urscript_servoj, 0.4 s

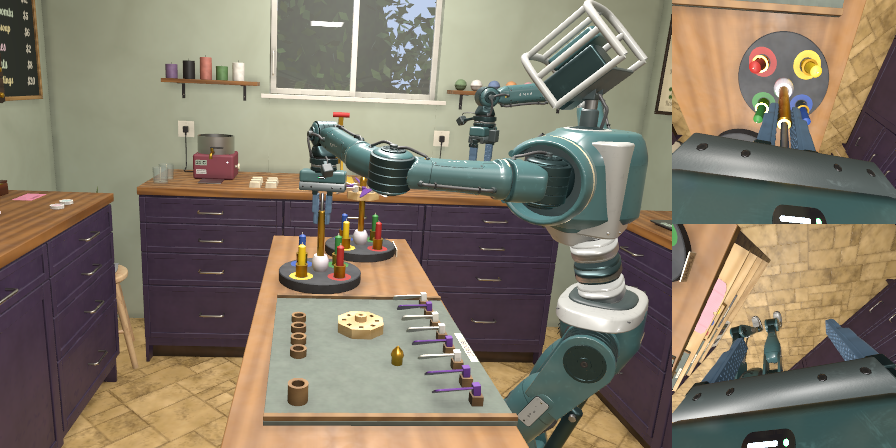R joints -22 128 34 113 -55 83 -141, 383 -291 1139, 0 0 -100, 0 -100 0, 110. L joints 93 43 -84 74 89 -99 150, 553 290 1042, -1 1 -100, 88 48 0, 17. Torso joints 419. Base. Camera -249 1377 1368, 56 -80 -24, -81 -58 4
servoj([-0.3770, 2.2391, 0.5905, 1.9671, -0.9582, 1.4402, -2.4640]) # right
rq_move(0) # right
servoj([1.6149, 0.7477, -1.4615, 1.2934, 1.5568, -1.7252, 2.6205]) # left
rq_move(215) # left
set_torso([0.419])
set_base([0.000, 0.000, 0.0000])

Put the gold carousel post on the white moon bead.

servoj([-0.3799, 2.2400, 0.5899, 1.9679, -0.9599, 1.4370, -2.4632]) # right
servoj([1.5998, 0.7536, -1.4739, 1.3040, 1.5505, -1.6972, 2.2892]) # left
rq_move(255) # left
set_torso([0.420])
set_base([0.000, 0.000, -0.0001])
